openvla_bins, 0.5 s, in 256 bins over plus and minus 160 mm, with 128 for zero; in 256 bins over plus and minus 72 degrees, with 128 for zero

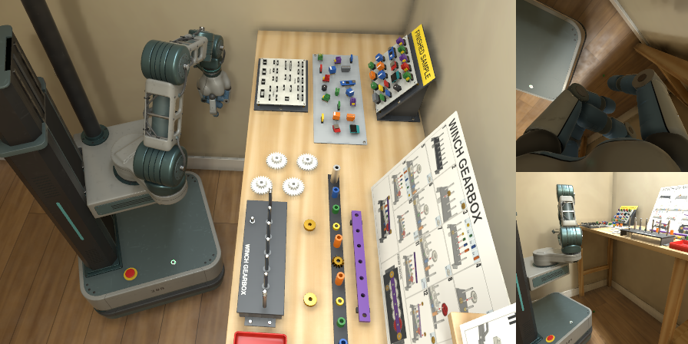R -143 -223 1532, 1 59 81, 100 4 -4, 0, tips 0 13 140, 24 0 157, 0 -21 98, -24 0 157. Base. Camera 1725, -1 -59 -81

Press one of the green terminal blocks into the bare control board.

128 148 156 128 128 128 0 128 128 128 128 128 128 128 128 128 128 128 128 128 128 128
